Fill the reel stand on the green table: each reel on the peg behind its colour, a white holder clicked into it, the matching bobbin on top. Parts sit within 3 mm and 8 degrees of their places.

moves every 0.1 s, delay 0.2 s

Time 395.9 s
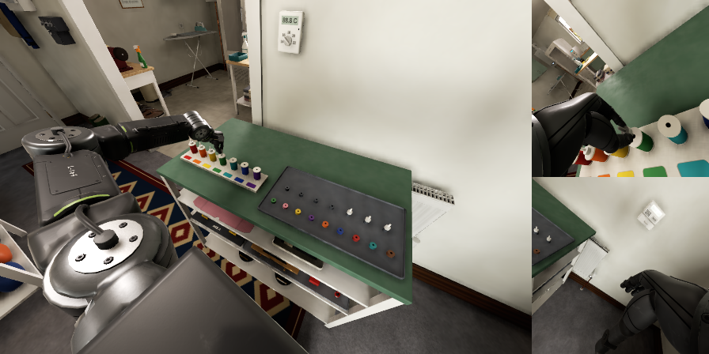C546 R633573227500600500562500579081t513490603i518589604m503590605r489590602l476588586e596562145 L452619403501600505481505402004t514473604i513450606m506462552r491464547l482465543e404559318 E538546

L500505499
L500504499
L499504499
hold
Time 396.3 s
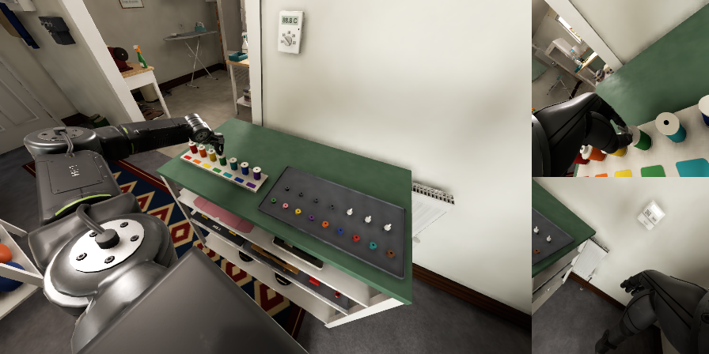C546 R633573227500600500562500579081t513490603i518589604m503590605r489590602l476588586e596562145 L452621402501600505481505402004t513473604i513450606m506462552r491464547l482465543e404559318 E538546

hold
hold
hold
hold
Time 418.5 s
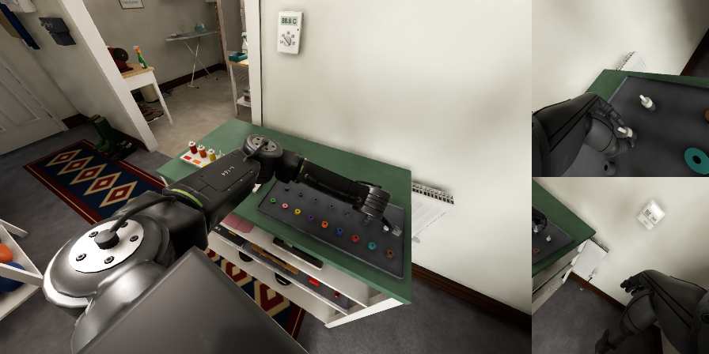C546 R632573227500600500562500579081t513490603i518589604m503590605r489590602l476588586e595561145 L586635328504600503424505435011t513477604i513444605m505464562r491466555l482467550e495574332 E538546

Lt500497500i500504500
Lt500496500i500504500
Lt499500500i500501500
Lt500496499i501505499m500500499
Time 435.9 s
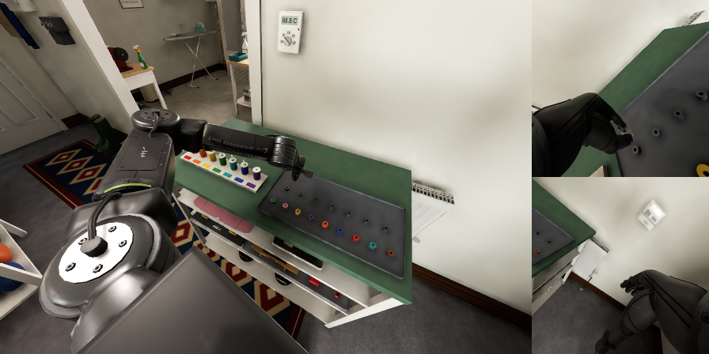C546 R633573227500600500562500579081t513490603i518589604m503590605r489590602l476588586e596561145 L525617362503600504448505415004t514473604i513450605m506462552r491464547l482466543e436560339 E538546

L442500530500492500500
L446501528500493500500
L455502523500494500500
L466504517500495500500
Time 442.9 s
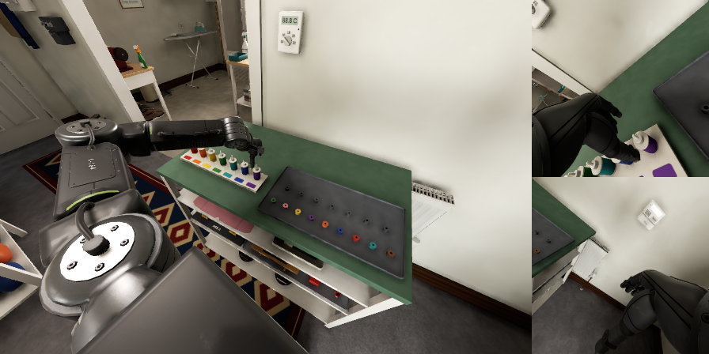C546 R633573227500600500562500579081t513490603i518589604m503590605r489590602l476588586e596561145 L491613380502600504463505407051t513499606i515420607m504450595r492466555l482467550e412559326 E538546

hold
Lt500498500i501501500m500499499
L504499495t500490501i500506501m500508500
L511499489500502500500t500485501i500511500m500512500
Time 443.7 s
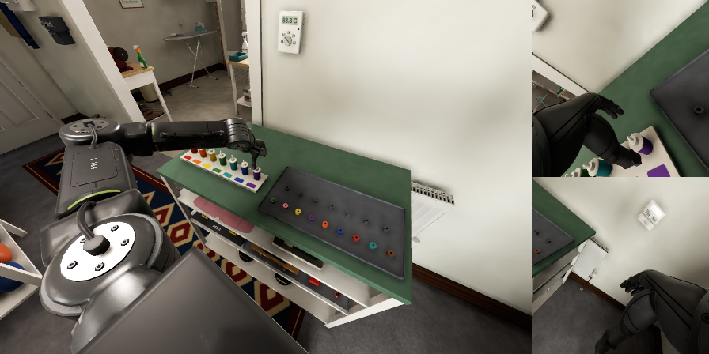C546 R633573227500600500562500579081t513490603i518589604m503590605r489590602l476588586e596561145 L494613377502600504461505408060t513497604i520424606m505423605r492466555l482467550e414559327 E538546

L550500459499507500500t500494500i500513500m500505500
L551500458499507500500t500496500i500505500m500505500
L550500457499507500500t500501500i500501500m501500500
L551499457499508500500t500496500i500501500m500504500
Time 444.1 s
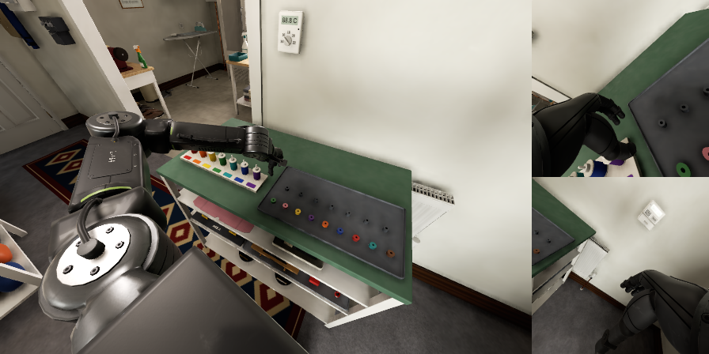C546 R633573227500600500562500579081t513490603i518589604m503590605r489590602l476588586e596561145 L510613364502600503454504411038t513486604i520434605m505436605r492466555l482467550e423558333 E538546

L551499457500508500500t500499500i500503500m500501500e552500517
L551500457499508500500t500494499m500503499e557493515
L551500457499507500500t501486497i500507499m500507498r500500498l501500498e561483511
L551500458499507500500t500501500i500501500m500499500r500500501l500500501e564473507
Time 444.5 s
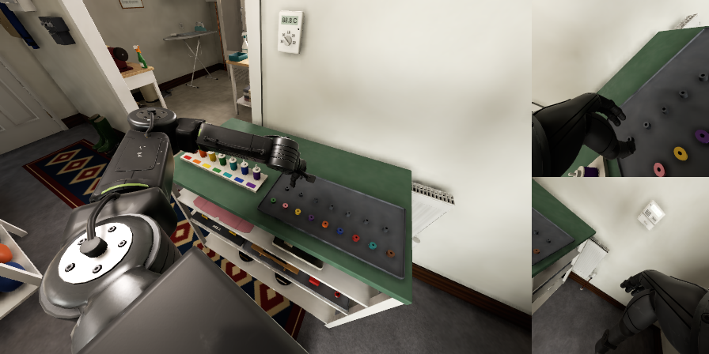C546 R633573227500600500562500579081t513490603i518589604m503590605r489590602l476588586e596561145 L528613350501600502447503415032t513483604i520437605m505439605r492466555l482467550e439559340 E538546

L550499458500507500500i500499500m500498501l500500501e567467501
L550499458500507500500r500500501e567468495
L549499458499507500500e568472488
L550500458499507500500e564482485
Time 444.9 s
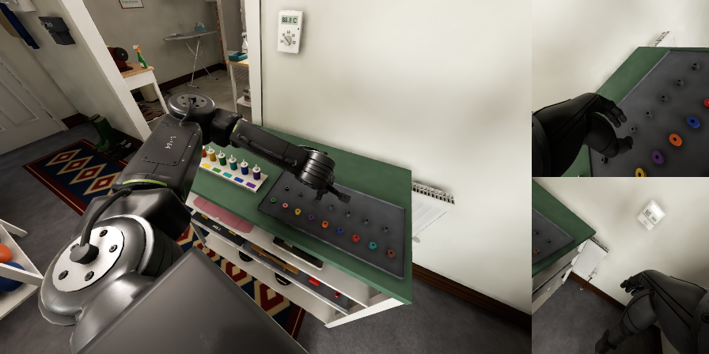C546 R633573227500600500562500579081t513490603i518589604m503590605r489590602l476588586e596561145 L546614335501600501440502420026t513479604i520440605m505440605r492466555l482467550e461552342 E538546

L548506461499507500500e559494483
L545515463499508500500
L533529472499507500500
L518541484500507499500
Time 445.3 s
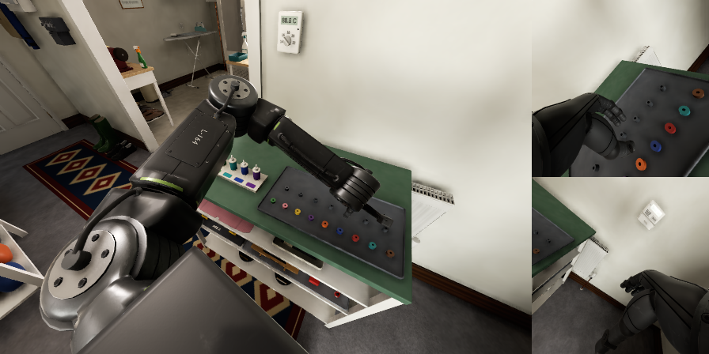C546 R633573227500600500562500579081t513490603i518589604m503590605r489590602l476588586e595561145 L563614320500600501433501426031t513483604i520438605m505439605r492466555l482467550e484544338 E538546

L505545494500506499500
L498539499500505499500
L497526501
hold
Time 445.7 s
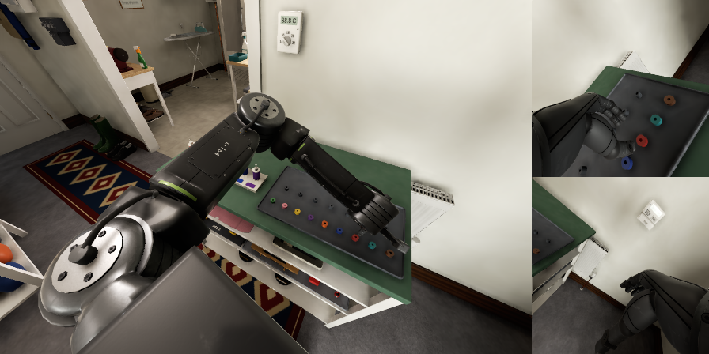C546 R632573227500600500562500579081t513490603i518589604m503590605r489590602l476588586e595561145 L572624313500600500428500431032t513483604i520438605m505439605r492466555l482467550e495552334 E538546

L499504500
hold
hold
hold
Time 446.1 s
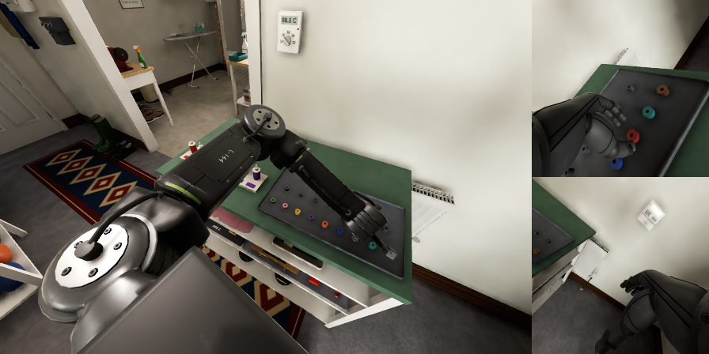C546 R632573227500600500562500579081t513490603i518589604m503590605r489590602l476588586e595561145 L572633313500600500426500433032t513483604i520438605m505439605r492466555l482467550e495557334 E538546

hold
hold
L498499501
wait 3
L498501500
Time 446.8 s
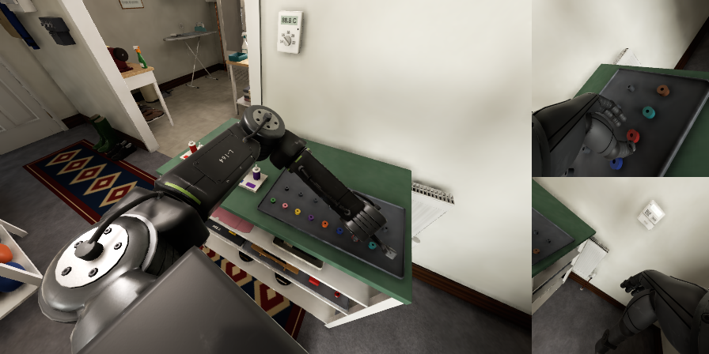C546 R632573227500600500562500579081t513490603i518589604m503590605r489590602l476588586e595561145 L572633313500600500426500433032t513483604i520438605m505439605r492466555l482467550e495557335 E538546

L498506500
L498512500
L499515500
L499515500
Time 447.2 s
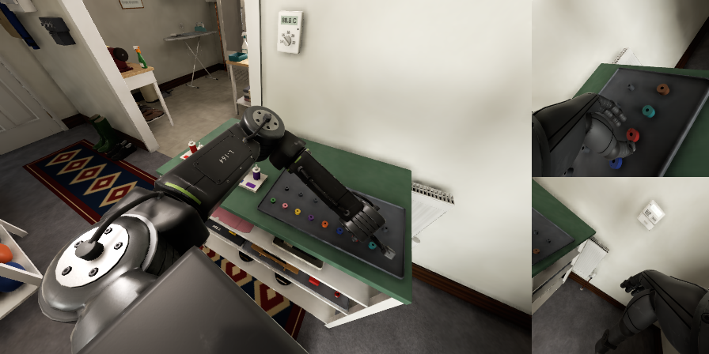C546 R632573227500600500562500579081t513490603i518589604m503590605r489590602l476588586e595561145 L571634313500600500426500433032t513483604i520438605m505439605r492466555l482467550e495558335 E538546

L498510499
hold
hold
hold
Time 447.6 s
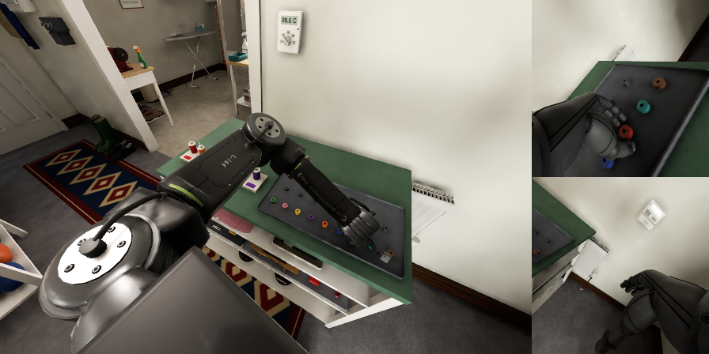C546 R632573227500600500562500579081t513490603i518589604m503590605r489590602l476588586e595561145 L571639313500600500426500433032t513483604i520438605m505439605r492466555l482467550e495561334 E538546

Lt500497500i500502500m500503500
Lt500495500i500504500m500505500
Lm500505500
Lt500496500i500504500m500505500
Lt500496500i500504500m500505500
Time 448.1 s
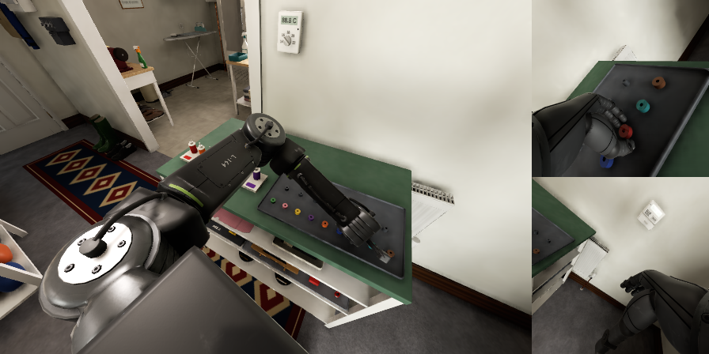C546 R632573227500600500562500579081t513490603i518589604m503590605r489590602l476588586e595561145 L571639313500600500426501433027t513481604i520440605m505441605r492466555l482467550e495562334 E538546

Li500504500m500505500
Lt500497500i500504500m500505500
Lt500496500i500504500m500505500
Lt500501500i500504500m500501500
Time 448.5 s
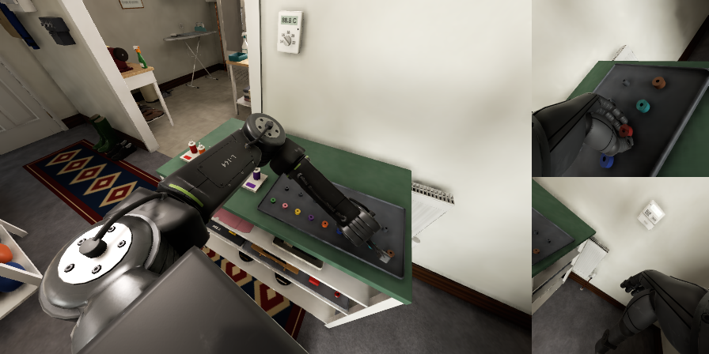C546 R632573227500600500562500579081t513490603i518589604m503590605r489590602l476588586e595561145 L571639313500600500426501433017t513476604i520446605m505448605r492466555l482467550e495562334 E538546

L499500500t500499500i501500500m500501499
Lt500494498i500501499m500503498l501500499
Lt501488497i499503499m500505498r500500497l501500498
L499498500t501488497i499504499m500505498
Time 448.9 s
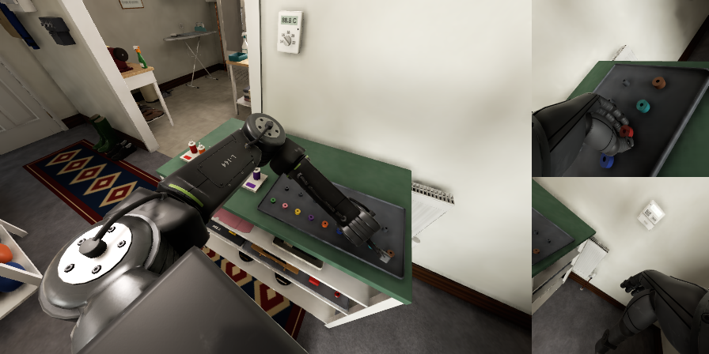C546 R632573227500600500562500579081t513490603i518589604m503590605r489590602l476588586e595561145 L571639313500600500426501433015t513477605i520448605m505449606r492466555l482467550e495562334 E538546

L499489500500499500500t501490497l500500498
L499478500500498500500i499505499m499506498r500500498l500500498
L498462500500496500500r500500498
L497450500500495500500r500500498l501500498e495469502
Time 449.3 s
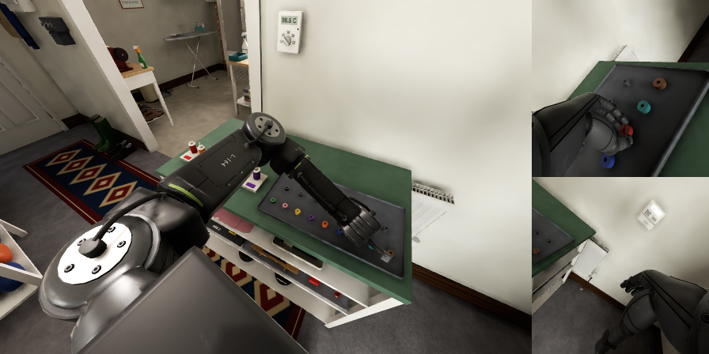C546 R632573227500600500562500579081t513490603i518589604m503590605r489590602l476588586e595561145 L571637313500600500426500433013t513474604i520447605m506450605r492466553l482467548e495561334 E538546

L491445505500494500500e490464503
L483447511500494500500i499505498r500500498l500500498e483455503
L468461521499494500500e468462508
L455478530499493500500e455475512
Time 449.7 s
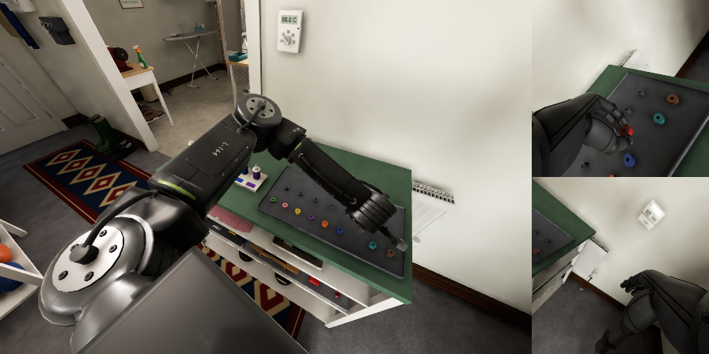C546 R632573227500600500562500579081t513490603i518589604m503590605r489590602l476588586e595561145 L571623314501600500430501429012t513474604i520447606m505450605r492466551l483467546e493552335 E538546

L445491536499493500500r500499498l500499499e444489514
L443497538500493500500e441496512
L442500538500493501500e438499509
L443500538500493501500
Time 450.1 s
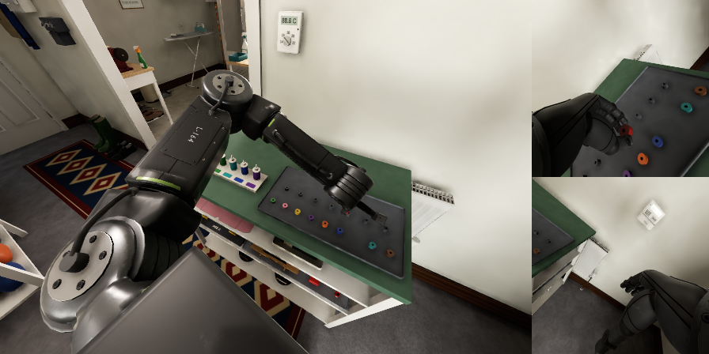C546 R632573227500600500562500579081t513490603i518589604m503590605r489590602l476588586e595561145 L556613325501600500436501423012t513475604i519448605m505451605r492466549l482466544e479542339 E538546

L443500538500493501500t500491498r499499499l500499499
L442501538500493501500
L442501538500493501500
L442501538500493501500
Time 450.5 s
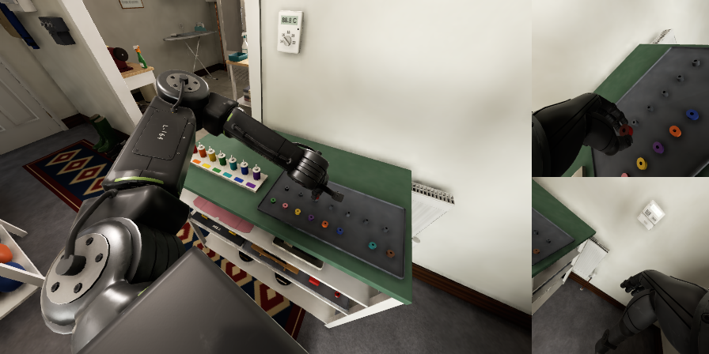C546 R633573227500600500562500579081t513490603i518589604m503590605r489590602l476588586e595561145 L537613338501600500442500418013t513475604i519448605m505451605r492465548l482465543e457543341 E538546

L443500538500493500500
L444500538500493500500
L444500538500493500500
L443500538500493501500
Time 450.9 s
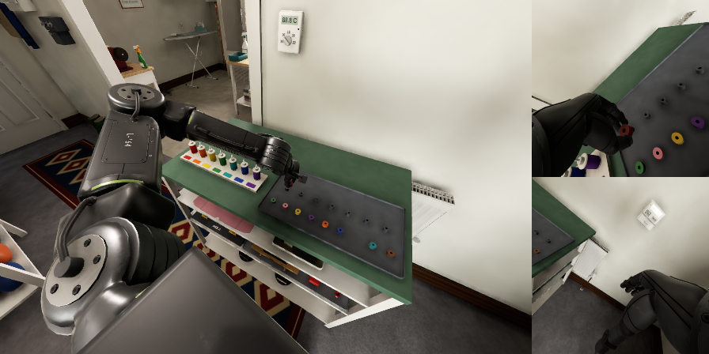C546 R633573227500600500562500579081t513490603i518589604m503590605r489590602l476588586e596561145 L517613351501600499449500414013t513475604i519448605m505451605r491464547l482465543e434547338 E538546

L443500538501493501500
L443500537501493501500
L444500537501493500500
L444500537500492500500
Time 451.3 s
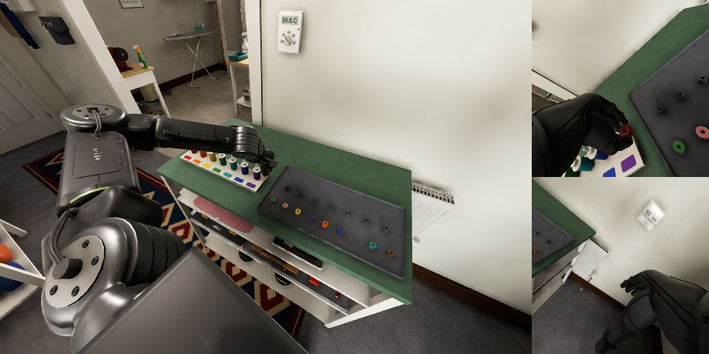C546 R633573227500600500562500579081t513490603i518589604m503590605r489590602l476588586e596561145 L501613363501600499456500410013t513475604i519448605m505451605r491464547l482465543e416553329 E538546

L444500538500492500500t499490497m500504498r500499500
L444500538500493500500
L444500537501493501500
L444500537501493501500
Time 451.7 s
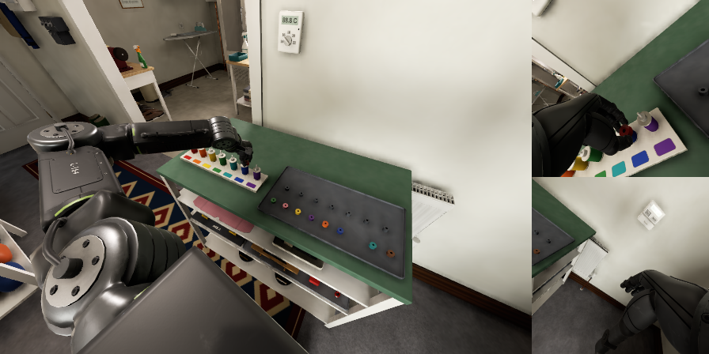C546 R633573227500600500562500579081t513490603i518589604m503590605r489590602l476588586e596561145 L479614378501600499465500406013t512475604i519448605m505451605r491464547l482465543e406558320 E538546

L444500537501493501500
L444499538500493500500
L444500538500493500500
L444499537501493500500
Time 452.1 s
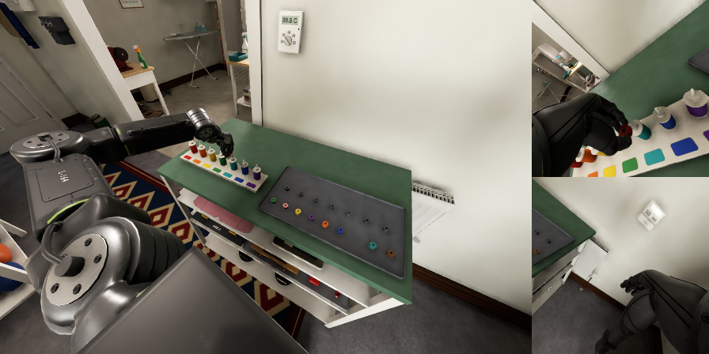C546 R633573227500600500562500579081t513490603i518589604m503590605r489590602l476588586e596561145 L460614392501600499472500404013t511474604i519448605m505450605r491464547l482465543e402560315 E538546

L444499537501493501500
L445499537501493501500
L445499538501493501500
L445499537501493501500t502491498m500505498
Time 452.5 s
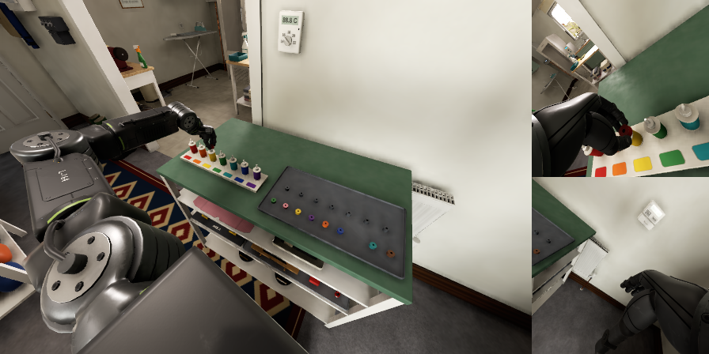C546 R633573227500600500562500579081t513490603i518589604m503590605r489590602l476588586e596561145 L441614405501600499480499402013t511474604i519448605m505450605r491464547l482465543e402559316 E538546

L447501536501493500500
Re501500500 L451502533501493500500e529494527
L461504527501494501500
L472503520
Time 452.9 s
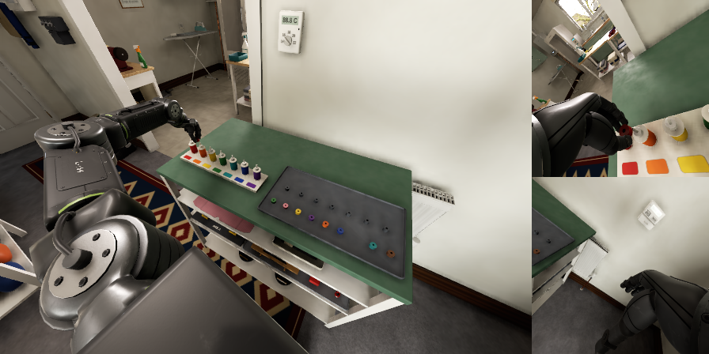C546 R633573227500600500562500579081t513490603i518589604m503590605r489590602l476588586e596561145 L422614418502600499488499401013t512475604i519448605m505450605r491464547l482465543e408558321 E538546

L485503511
L494502504501499501500
hold
hold
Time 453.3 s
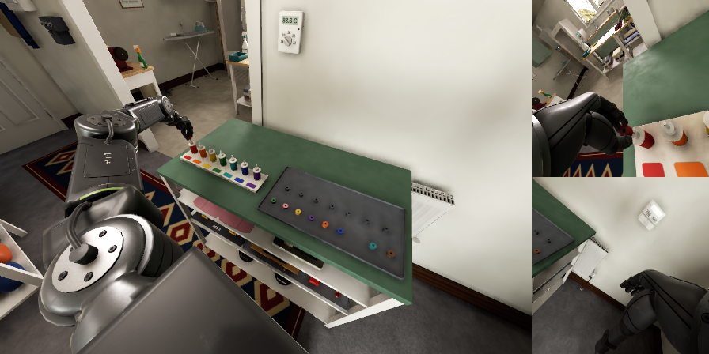C546 R633573227500600500562500579081t513490603i518589604m503590605r489590602l476588586e596562145 L412616424501600499492499400013t512475604i519448605m505450605r491464547l482465543e417558329 E538546

hold
hold
hold
L501499499
L502499498
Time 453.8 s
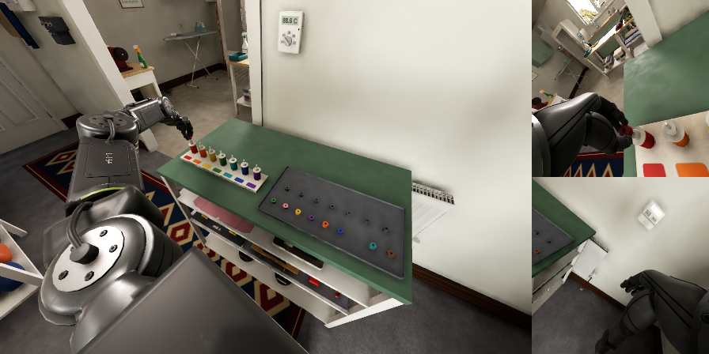C546 R633573227500600500562500579081t513490603i518589604m503590605r489590602l476588586e596562145 L412617425500600500493500400013t512475604i519448605m505450605r491464547l482465543e417558329 E538546

hold
hold
hold
L500500499
